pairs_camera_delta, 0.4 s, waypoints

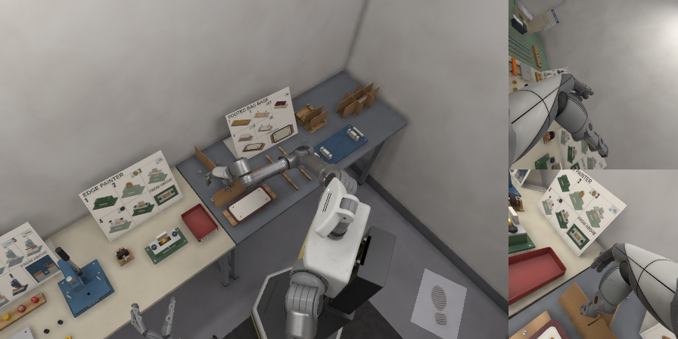R -184 85 1820, -11 63 77, -90 -39 19, 78, tips 11 4 134, 25 99 135, 7 99 135, -11 43 72. L -326 439 1187, -18 -91 37, 98 -14 12, 104, tips 9 10 133, 25 -112 135, 7 -113 135, -11 -113 131. Base. Camera 1735, 4 -54 -84

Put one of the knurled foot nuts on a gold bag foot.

R: position x=-26 y=+1 z=+28 rotation rx=-2.1 ry=-14.0 rz=-20.9 grip=-31 thumb thumb_x=+3 thumb_y=+16 thumb_z=+0 index index_x=+0 index_y=-17 index_z=+0 middle middle_x=+0 middle_y=-18 middle_z=+0 ring ring_x=+0 ring_y=+0 ring_z=+0 | L: position x=+0 y=-1 z=+0 rotation rx=-0.1 ry=+0.0 rz=+0.0 | base forward=+0 left=+0 turn_left=+0.0
